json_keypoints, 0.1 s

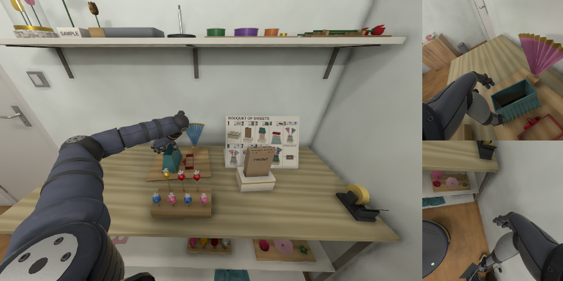R 331 -380 166, -41 11 -91, 88 -24 -42, 96, tips 15 -12 123, 21 106 124, 4 106 125, -13 107 122, -28 104 102. L 486 570 147, 22 14 -97, 53 -85 0, 74, tips 15 -2 124, 24 -91 126, 6 -91 125, -10 -40 66, -22 -39 60. Base. Head 34 32. Camera 124 50 568, 71 48 -52, 56 -83 0
{"right": {"points": [379.7, -393.0, 274.9, 280.1, -366.4, 190.4, 381.7, -393.9, 141.6], "thumb": [14.9, -12.1, 123.1], "index": [21.1, 105.7, 124.2], "middle": [3.9, 106.3, 125.3], "ring": [-12.5, 106.7, 121.6], "little": [-28.2, 104.4, 102.2]}, "left": {"points": [459.6, 553.8, 262.9, 510.4, 530.3, 146.8, 460.6, 610.1, 147.0], "thumb": [14.9, -2.1, 124.4], "index": [23.7, -91.3, 125.5], "middle": [6.4, -91.1, 125.4], "ring": [-9.8, -39.9, 66.1], "little": [-21.5, -38.8, 59.5]}, "base": [0.0, 0.0, 0.000], "head": [0.596, 0.551]}

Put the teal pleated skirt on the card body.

{"right": {"points": [379.7, -393.0, 274.8, 280.1, -366.3, 190.3, 381.7, -393.9, 141.5], "thumb": [14.9, -12.0, 123.1]}, "left": {"points": [464.9, 556.1, 244.2, 515.8, 532.7, 128.2, 466.0, 612.3, 128.3], "thumb": [14.9, -1.9, 124.3], "index": [23.7, -91.5, 125.5], "middle": [6.4, -91.3, 125.4], "ring": [-9.9, -39.8, 66.0], "little": [-21.3, -38.7, 59.5]}, "head": [0.594, 0.551]}
